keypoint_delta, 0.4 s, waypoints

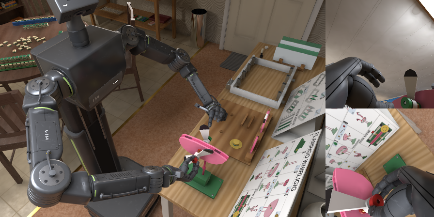R 83 762 499, 56 0 83, 38 89 -26, 17, tips 12 24 104, 20 52 105, 5 54 106, -8 36 47, -18 35 43. L 181 760 687, -33 0 -94, -43 89 15, 36, tips 13 -15 105, 20 -64 106, 5 -64 106, -8 -34 55, -18 -33 50. Base. Camera 981, -3 70 71, 100 4 0

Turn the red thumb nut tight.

R501501502497497501502503498t500499500i500502500m500502500r500499500l501499501 L500500500502496499498504501t501500500i500500500m500500500r500500500l500500499 B500500500
